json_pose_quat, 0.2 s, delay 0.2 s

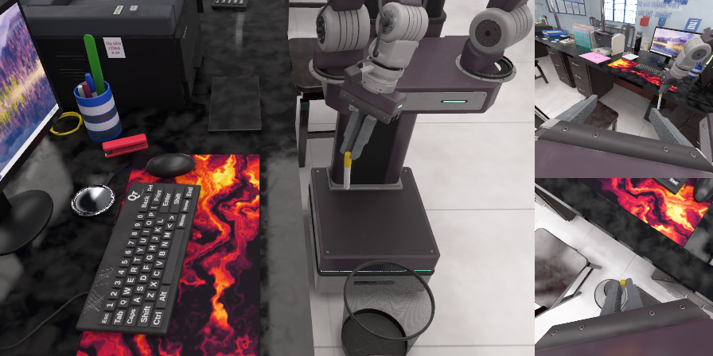R 378 -197 850, 15 -23 -96, -68 -73 7, 13. L 424 177 1026, 45 -77 -46, -89 -45 -11, 110. Camera 1072 -372 1458, -71 0 -70, 1 100 0
{"right": {"position": [0.378, -0.197, 0.850], "rotation": [0.080, 0.924, -0.358, 0.112], "gripper": 0.013}, "left": {"position": [0.424, 0.177, 1.026], "rotation": [0.231, 0.714, -0.470, 0.465], "gripper": 0.110}}

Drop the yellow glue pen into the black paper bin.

{"right": {"position": [0.390, -0.131, 0.768], "rotation": [0.098, 0.948, -0.280, 0.116], "gripper": 0.010}, "left": {"rotation": [0.231, 0.713, -0.470, 0.466]}}
